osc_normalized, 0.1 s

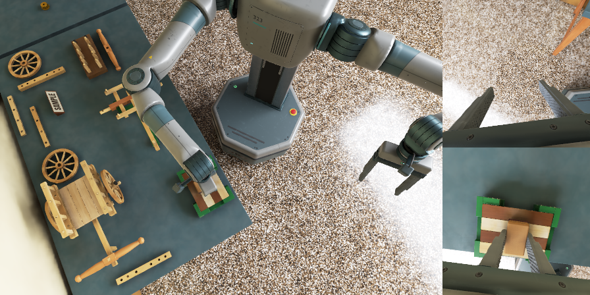R 654 -1 66, -1 0 -100, -56 -83 1, 42. L 429 519 220, 28 11 -95, 2 -99 -11, 100. Base. Camera 812 153 1136, -28 -14 -95, -45 89 0

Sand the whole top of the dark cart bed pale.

[0.062, 0.055, 0.000, 0.000, 0.000, 0.000, 0.50, 0.001, 0.002, -0.001, 0.000, 0.000, 0.000, -0.56, 0.000, 0.000, 0.000]
